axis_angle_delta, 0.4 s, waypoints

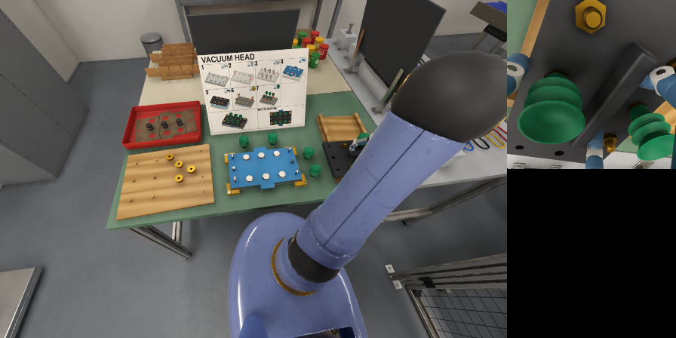R 355 -324 75, 18 -2 -98, 98 -8 18, 93, tips 0 -67 147, 40 27 147, -39 28 147. Base. Head -9 57. Camera 10 140 635, 53 -8 -84, -15 -99 0

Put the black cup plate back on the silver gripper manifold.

position: 0.7 8.4 4.8; rotation: 0.12 -0.50 0.86 1.6; gripper: 7.8; thumb: 0.0 4.3 -0.3; index: -0.1 -2.3 -0.3; middle: 0.3 -2.4 -0.4
base: 0.0 0.0 0.0
head: 0.0 -0.1
